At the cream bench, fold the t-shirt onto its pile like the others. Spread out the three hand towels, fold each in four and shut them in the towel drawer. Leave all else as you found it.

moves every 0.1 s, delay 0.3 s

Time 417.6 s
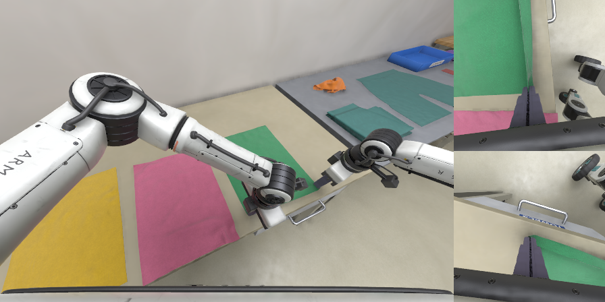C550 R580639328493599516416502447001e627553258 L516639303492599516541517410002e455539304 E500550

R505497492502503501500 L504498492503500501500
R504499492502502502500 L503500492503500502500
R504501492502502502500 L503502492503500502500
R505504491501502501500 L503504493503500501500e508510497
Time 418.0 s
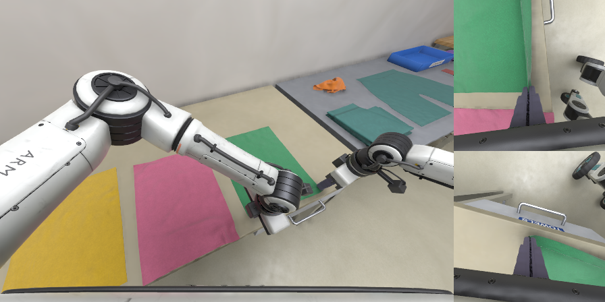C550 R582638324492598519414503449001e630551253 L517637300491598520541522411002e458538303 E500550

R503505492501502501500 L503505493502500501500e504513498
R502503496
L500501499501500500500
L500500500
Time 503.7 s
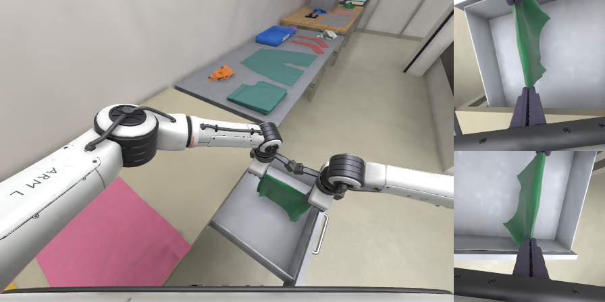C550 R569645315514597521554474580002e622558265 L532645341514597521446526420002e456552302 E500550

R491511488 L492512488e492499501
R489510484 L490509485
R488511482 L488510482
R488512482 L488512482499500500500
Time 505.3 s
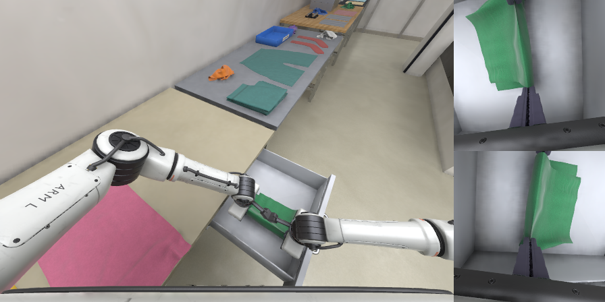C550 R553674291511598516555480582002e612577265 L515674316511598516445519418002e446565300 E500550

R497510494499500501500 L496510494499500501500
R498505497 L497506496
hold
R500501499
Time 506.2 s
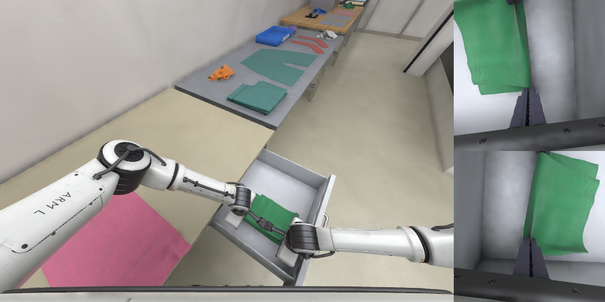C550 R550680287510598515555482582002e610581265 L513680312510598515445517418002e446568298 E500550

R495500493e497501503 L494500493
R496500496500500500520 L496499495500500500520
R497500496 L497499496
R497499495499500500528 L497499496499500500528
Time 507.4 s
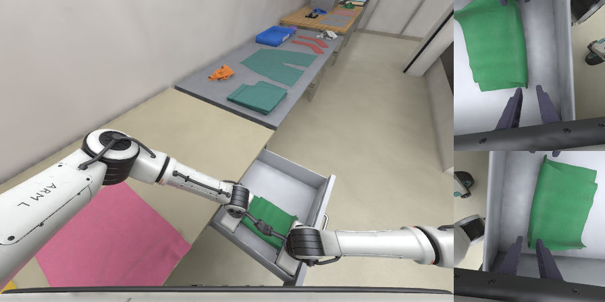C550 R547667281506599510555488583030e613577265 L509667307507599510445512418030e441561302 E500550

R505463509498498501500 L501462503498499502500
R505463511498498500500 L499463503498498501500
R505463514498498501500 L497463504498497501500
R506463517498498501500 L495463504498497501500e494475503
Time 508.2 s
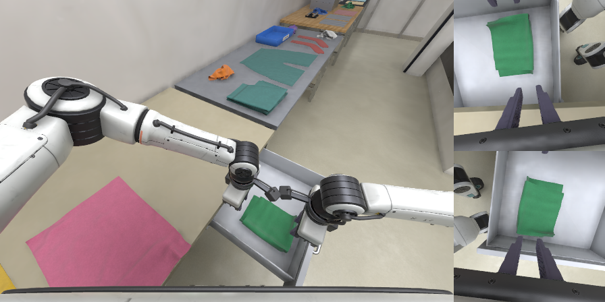C550 R552633293503600505550494586030e621559267 L508633311504600505449506414030e436540306 E500550

R500501501
L501500500
hold
L500500500 B500500501
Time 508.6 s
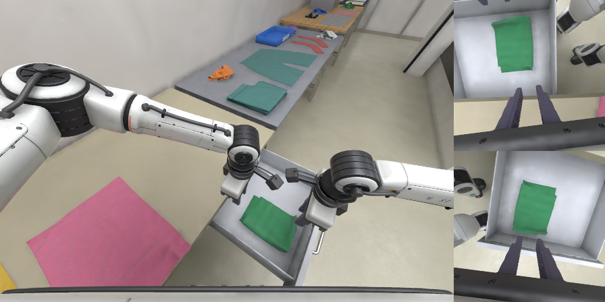C550 R552630295502600505550495587030e622556268 L507630311503600505451505413030e434537306 E500550

B500500504
B500500507
B500500509
B500500498
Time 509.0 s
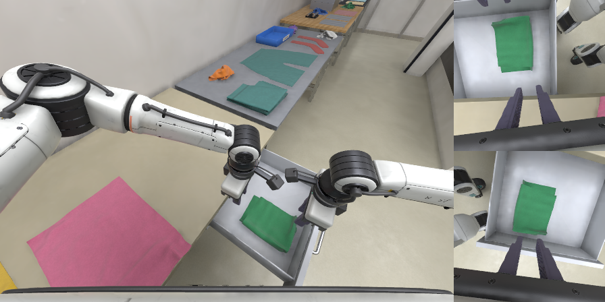C550 R552630295502600505550495587030e621556268 L507630311503600505450505413030e435537306 E500550

hold
hold
hold
hold
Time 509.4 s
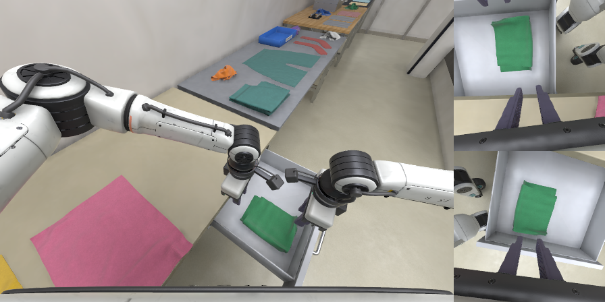C550 R552630295502600505550495587030e621556268 L507630311503600505450505413030e434537306 E500550

hold
hold
hold
hold
hold
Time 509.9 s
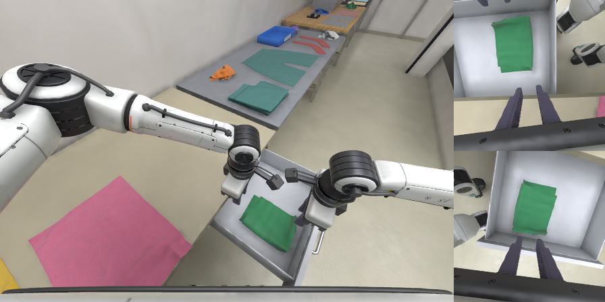C550 R552630295502600505550495587030e621556268 L507630311503600505450505413030e435537306 E500550

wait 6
B500500497
B500500493
B500500491
B500500493
B498500502
B489500505
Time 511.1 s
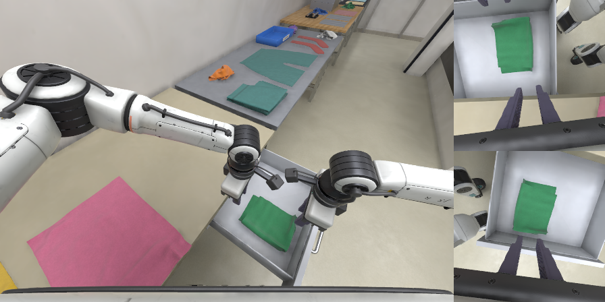C550 R552630295502600505550495587030e621556268 L507630311503600505450505413030e435537306 E500550

B475500503
B465500501
B466500501
B478500500
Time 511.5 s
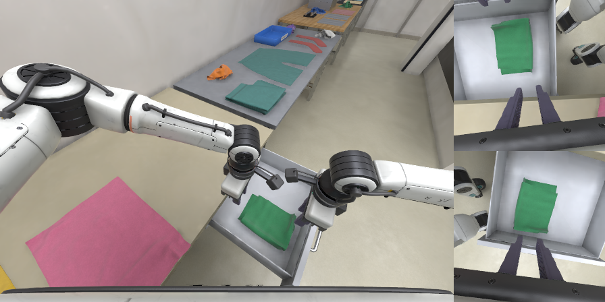C550 R552630294502600504550495587030e622556265 L507630311503600504450505413030e435537303 E500550

B493500502
B501500511
B502500525
R499497500 L499497500 B501500538
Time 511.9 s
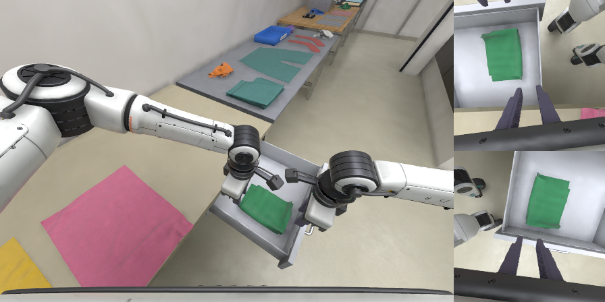C550 R552630295502600505550494587030e622556269 L507629311503600505450506413030e435537307 E500550

B500500549
L499499500 B500500558
B500500565
B500500570
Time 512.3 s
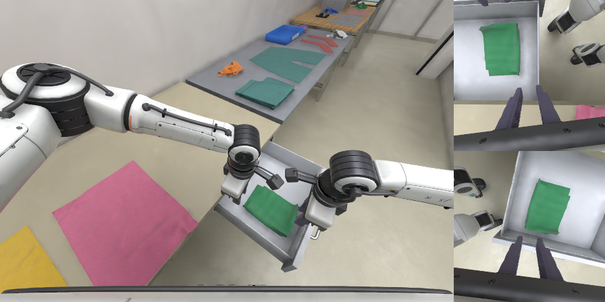C550 R552629295502600505550495587030e620556271 L507629311503600505450505413030e432536305 E500550

R499500500 B499500573
B499500572
R500500500 B500500569
B500500563
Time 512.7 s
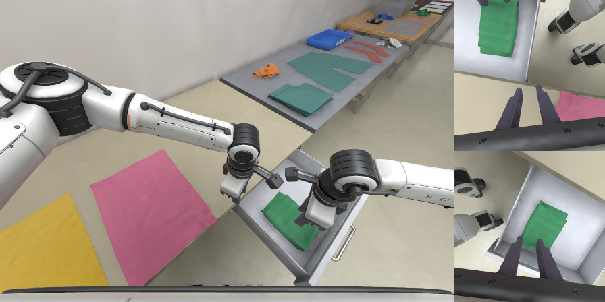C550 R552629295502600505550495587030e621556268 L507629311503600505450505413030e434536306 E500550

B500500555
B500500545
B500500533
R501500500 B500500520
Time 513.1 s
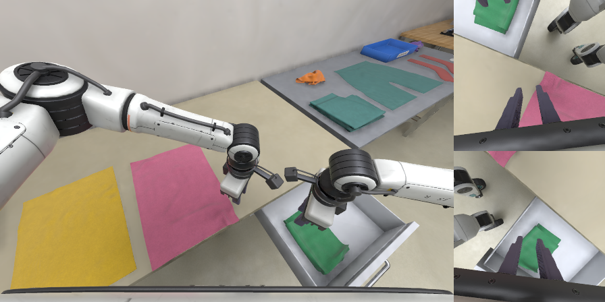C550 R552629295503600504550495587030e620556271 L507629311503600505450505413030e432536304 E500550

L501500500
R501502499 L501503500
hold
L500501500
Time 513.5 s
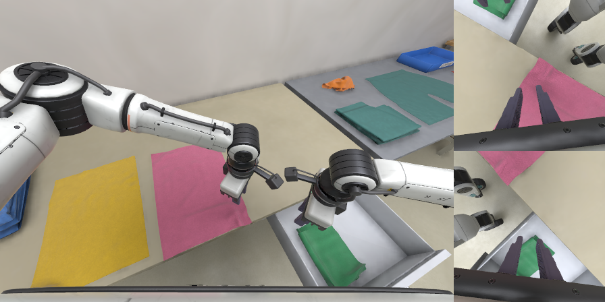C550 R552629295503600505550495587030e622556268 L507629311503600505450505413030e434536306 E500550

hold
hold
R498498502500499500500 L497499501500499500500
R487493512500494500500 L483493505500494500500
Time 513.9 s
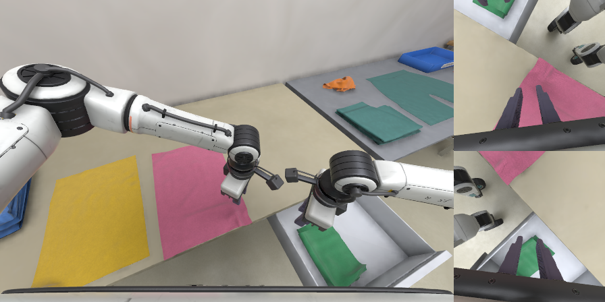C550 R552630295502600505550495587030e622556268 L507630311503600505450505413030e435537306 E500550

R475488523499489500500 L469488509499489500500
R469487527499487500500 L462488511498487500500
R469489527499486500500 L461489510498486501500
R470491527499486501500 L461490509499486501500e466490492
R469493528499487501500 L461492508499487500500e467490490
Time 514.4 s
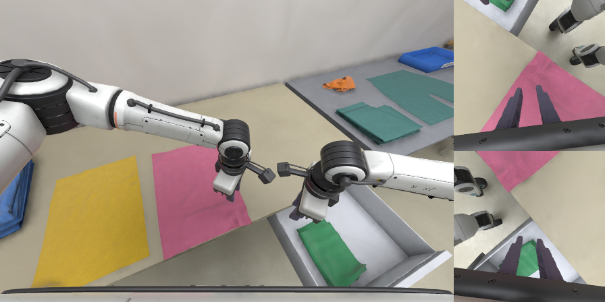C550 R545626302502600504540496592030e614557278 L498626314502600504461505408030e423534305 E500550

R469495528499487500500 L460495507499487500500
R469496528500486500500 L460497507499486501500
R469498527500486501500 L460499506499486501500
R469499527500486501500 L461499505499486501500
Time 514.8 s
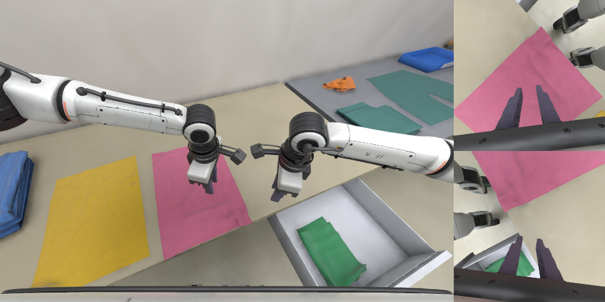C550 R531622314501600502519498598030e600557290 L480622318502600503481503402030e407531300 E500550

R469500528500485500500 L460500504499485501500
R469500528500485500500 L459501504499485500500e472497481
R469501527500485500500 L459501503499485500500
R469502527500485500500 L459501502499485500500
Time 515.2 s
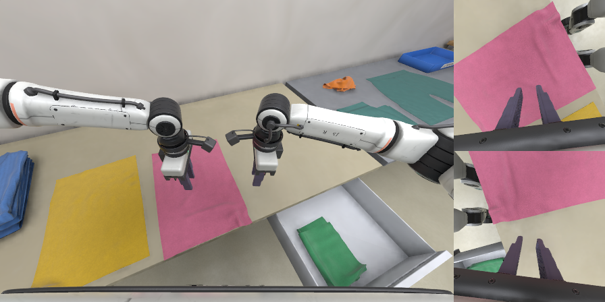C550 R517621326500600501497499600030e585556299 L462621320500600502503502400030e394531293 E500550

R469503528500485500500 L458503502499486500500
R471503526501487501500 L461504501500487501500
R482501516501492501500 L476502500500491501500
hold
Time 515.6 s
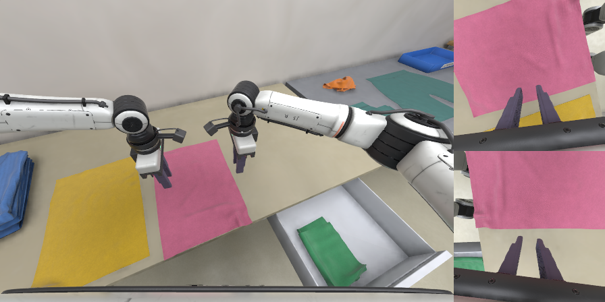C550 R503622338501600499474501597030e566554304 L444622321501600500526500403030e381531282 E500550

hold
hold
R500501500
hold
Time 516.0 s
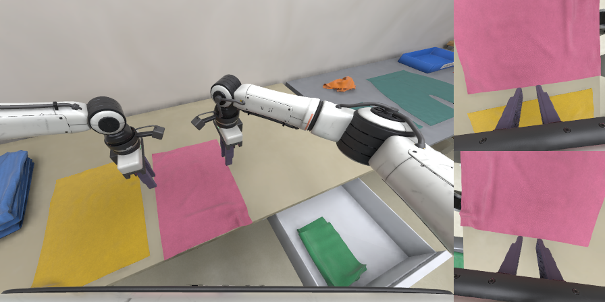C550 R496623344500600499464501593030e560553304 L435623321500600500536500407030e378531279 E500550

R501510499 L500509500500501500500
R502526496500501500500 L499526499e503508504
R502535495500502500500 L498535498500502500500e503512505
R501534495500502500500 L498533499500502500500e503512505
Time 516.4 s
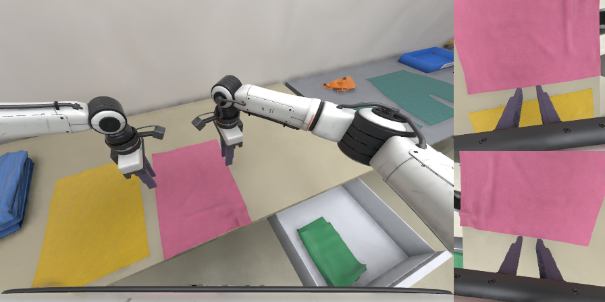C550 R497623344500600500465500594030e561554304 L436623321500600500536500407030e378532279 E500550

R500527497 L499528499500502500500
R500522498500501500500 L500522499
R500517500 L499517500
R500513500 L500513500
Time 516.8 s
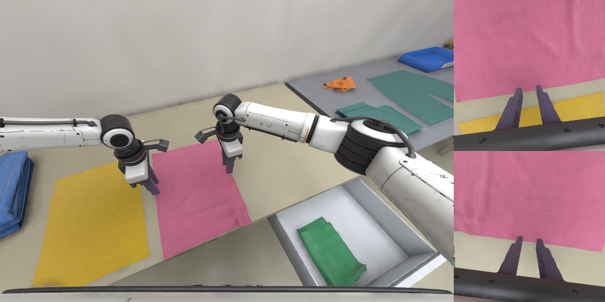C550 R497639341500600500467500594030e560561302 L435639321500600500533500405030e381537282 E500550

R500509499 L500508500
L500503500
hold
hold
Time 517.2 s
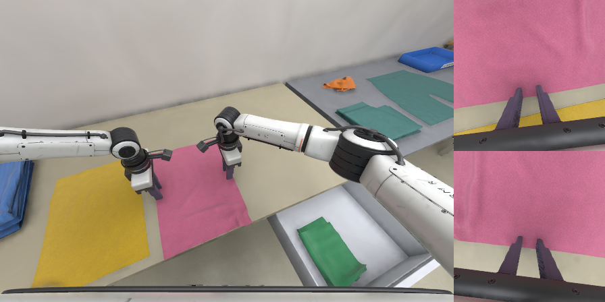C550 R497644342500600500468500595030e559564301 L435644321500600500532500405030e382540283 E500550

R501503500500500500490 L500502500500500500490
R501503500500500500490 L501502500500500500490
R502503500500500500490 L502502501500500500490
hold
R503503501500500500490 L501502500
R503503501500500500490 L501502500500500500490
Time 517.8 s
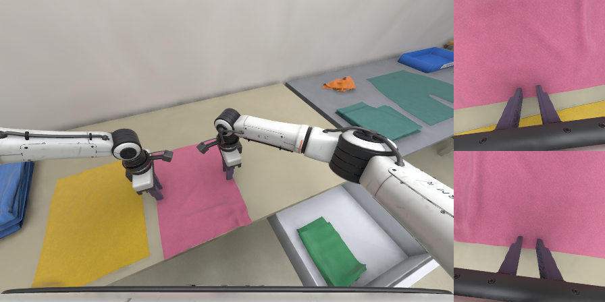C550 R497644342500600500468500595021e560564302 L435644321500600500532500405023e382540283 E500550

R503503501500500499490 L502502500500500500490
R503503501500500499490 L502502500500500500490
L501502500
R502503500500500500495
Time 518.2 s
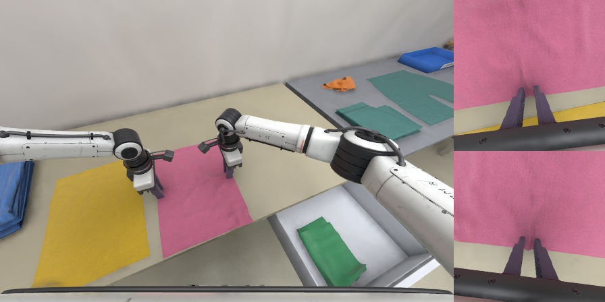C550 R498644342499600500467500595020e560564302 L436644321500600500533500405021e382540284 E500550

R502503500500500500495 L500502500500500500494
L500502500500500500494
hold
hold
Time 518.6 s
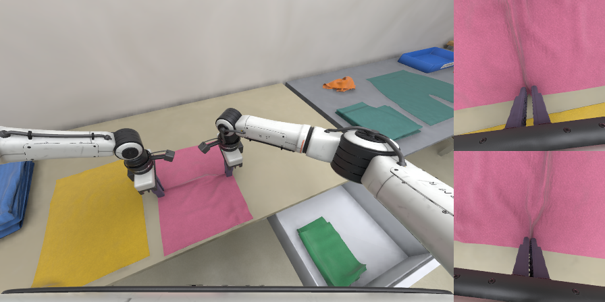C550 R498644342499600501467499595003e561564302 L436644321500600501532501405002e382540284 E500550

R501494500 L500493500
R502484501 L500484500
R501477501 L499477500
R500476500 L500475500
R500475502 L500476500
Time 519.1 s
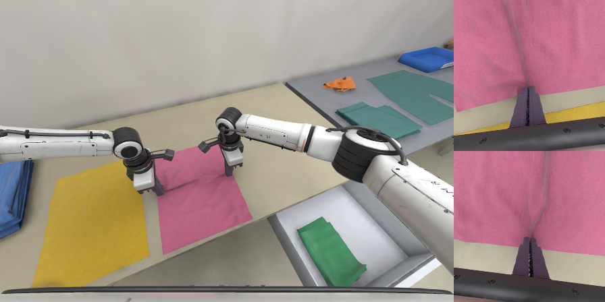C550 R499640342500600500467499595003e562562302 L436640321500600501532501405002e382539282 E500550

R501474502 L500475500e498486497
R501472502501500500500 L501472500501499500500
R502469503502499501500 L501469500502499501500
R502466504502498501500 L501467500502499501500
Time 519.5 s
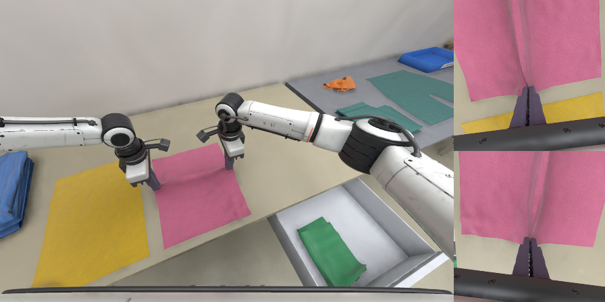C550 R499628342500600501467499595003e563556303 L436627321500600501533501405002e380533280 E500550

R502465504502498501500 L503465501502498501500
R502465505503498501500 L504465502502498501500
R502466506 L504466502502498501500e501484498
R503468507502499500500 L505468502503498501500e502484499
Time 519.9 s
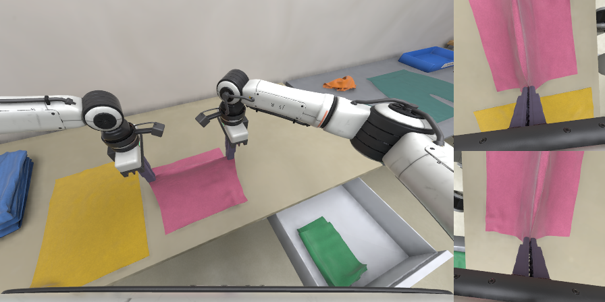C550 R500612344498600505465495594003e567549305 L437612321499600505535505406002e378527278 E500550

R503472507503498501500 L506471503503499501500e504486501
R505477507503498501500 L507477504503499502500
R508480510503499501500 L509481506503499502500
R513483513504500502500 L514483509503499501500
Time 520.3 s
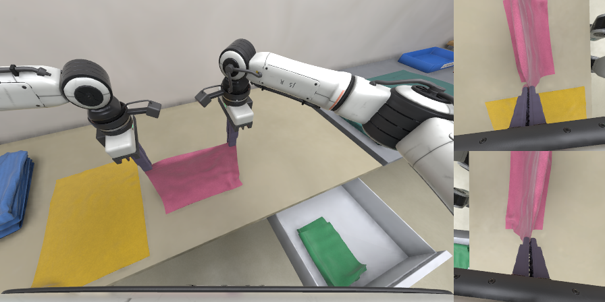C550 R501601347497600508463491592003e568543305 L439601322497600509537509407002e378521277 E500550

R518485516505500502500 L519484514504500501500
R525486520505500502500 L525485519505500502500
R530486522504500502500 L529487523505500502500
R533488524504500502500 L532489525504500502500
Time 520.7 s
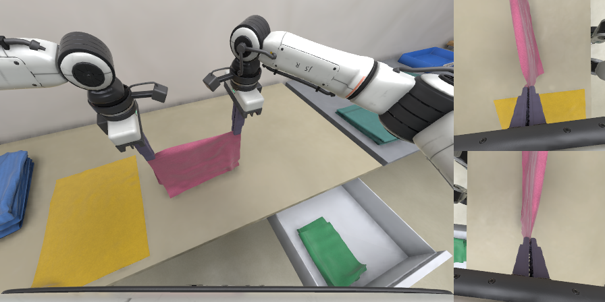C550 R508592354494599515463484591003e574539304 L446592328494599515537516409002e383517281 E500550

R534491525505500501500 L533491525504500502500e535489521
R533493524505500501500 L533493525505500502500
R532495522505500502500 L532494524506500501500
R530498521504500502500 L529498522505500501500
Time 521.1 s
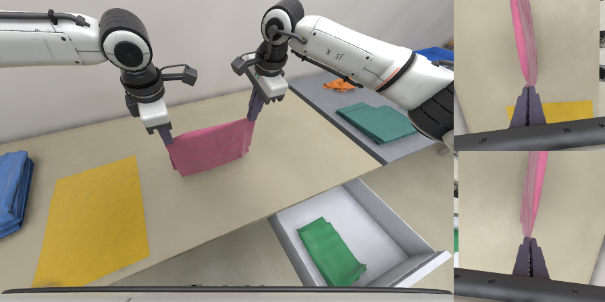C550 R522587364491597522463476590003e583537302 L461587339491597521537523410002e398513291 E500550

R527500520504500501500 L527499520504500501500
R526500519504500501500 L527500519504500501500
R527500518504501501500 L526500519504500501500
R527501518504501501500 L526500519504501501500e530499507
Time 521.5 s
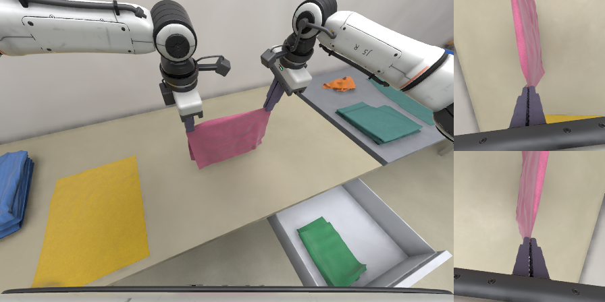C550 R533586372489596527463471588003e590537299 L472586347489596527537529412002e412512298 E500550

R526501519504500501500 L526500518504501501500
R526501518504500501500 L526501518505500502500
R526501517504500502500 L526502518505500502500
R526501518504500502500 L526502518504500501500
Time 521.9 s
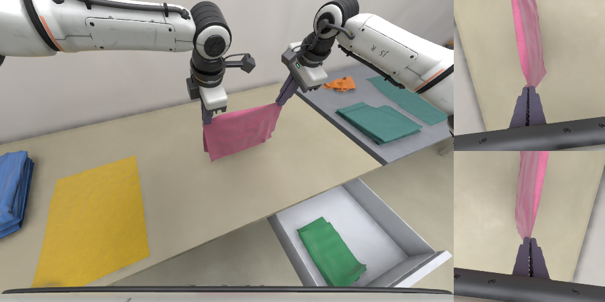C550 R547586382487593533465464586003e594538297 L485586357486594533535535413002e426512301 E500550

R526502518504500501500 L526502517504500501500
R525503517504500501500 L525502517504500501500
R524503515503500501500 L523503516504500501500
R515502509 L515502509
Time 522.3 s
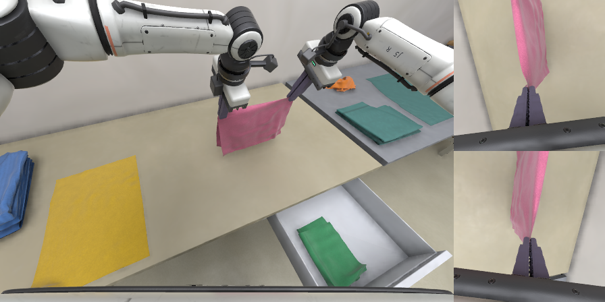C550 R558587390484591538465458584003e597539295 L497587364484591538535541416002e441516303 E500550

R504500503501500500500 L505500503
hold
hold
hold
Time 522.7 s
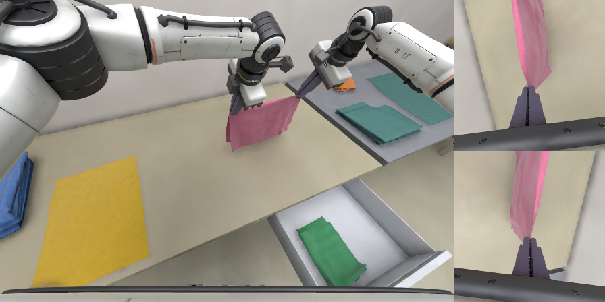C550 R564588393483590540466456583003e597540295 L502588368483590540534544417002e449519303 E500550

hold
hold
hold
hold
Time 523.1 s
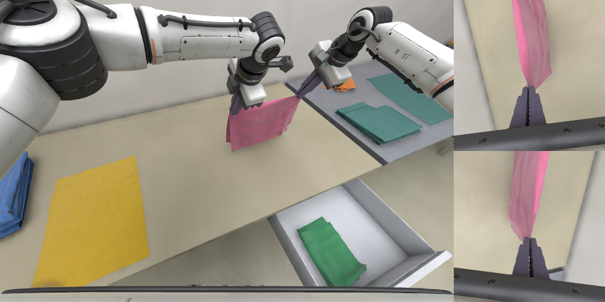C550 R564588393483590541466456583003e597540295 L502588368483590540534544417002e449518303 E500550

hold
hold
hold
hold
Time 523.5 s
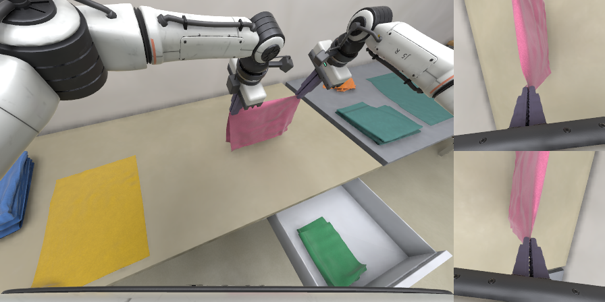C550 R564588393483590541466456583003e597540295 L502588368483590540534544417002e449518303 E500550

hold
hold
hold
hold
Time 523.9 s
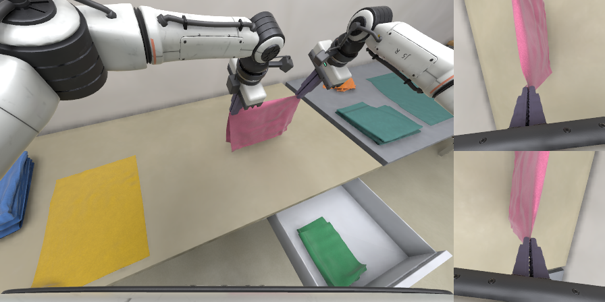C550 R564588393483590541466456583003e597540295 L502588368483590540534544417002e449518303 E500550

R501509498 L501509498
R502517495 L502517495e500504501
R503519493 L503518492e500503501
R504515490 L504514490
R506511486 L505511486
R507508482499500500500 L507508482499500500500
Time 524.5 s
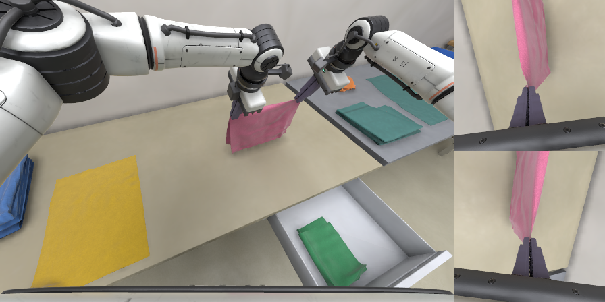C550 R564594391483590540466456583003e600543293 L503593366483590540535544417002e449520303 E500550

R509507479 L509507479
R509508477498500500500 L510508477499500499500
R509510477 L510511477498500499500
R509513477499500499500 L509513477e504501499
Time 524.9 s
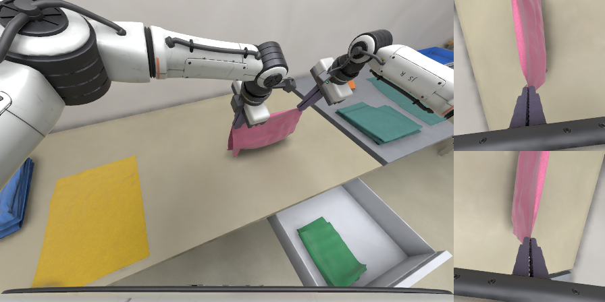C550 R568598382484590540466457584003e607545288 L507598357484590540534543417002e449521303 E500550

R510516477499500499500 L509516477e506502499
R510518477498500500500 L509518477499500500500e506505500
R509520478 L509520477498500499500e507506500
R508522478 L509521478e507508500
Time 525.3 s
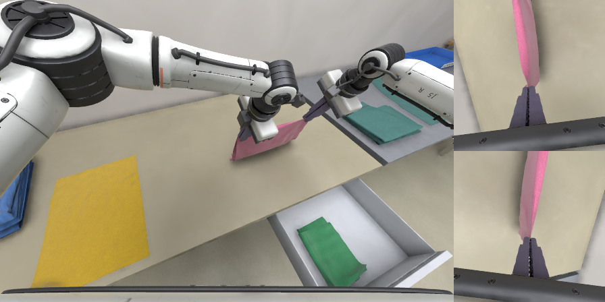C550 R572603373485591539465458584003e615547280 L510603348484591539535542416002e451521303 E500550

R508522478499500500500 L509522478499500500500
R509523479498500499500 L509523479
R509524480 L508523481499500500500
R507524481 L508524481498500499500
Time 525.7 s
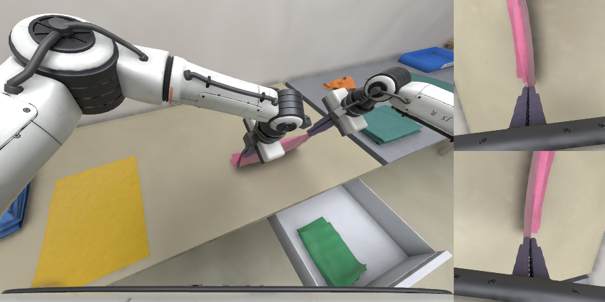C550 R576614362485592537465460585003e621550272 L515614337485592537535540415002e455525303 E500550

R507524482499500500500 L507524482
R507524483 L507524482
R507523484499499500500 L507523484499501500500
R506522485498500499500 L506522486
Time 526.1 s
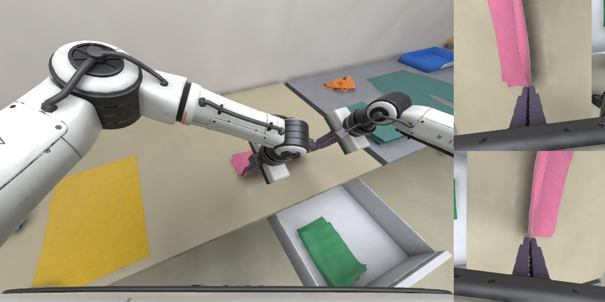C550 R579623355485592536465461585003e624552265 L518623330485592535536538415002e459531303 E500550

R505520488 L505520487499500499500e503520498
R505518489499500500500 L504519489e501522499
R504517489499500500500 L504517491499500499500e500521498
R503515491499500499500 L504514491498500499500e500520498
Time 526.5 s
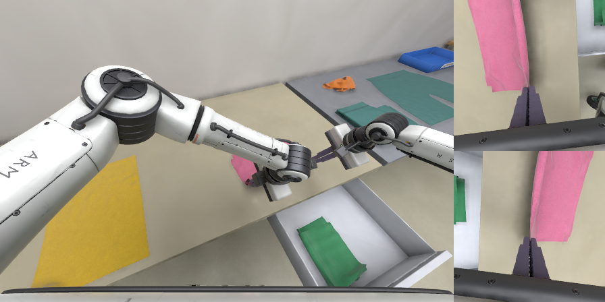C550 R582633348486593534465463586003e626553261 L521633323486593534535537414002e462539302 E500550

R503512493498500499500 L503512492e500515498
R503509494 L502510494499500500500
R501505496 L501505496
hold
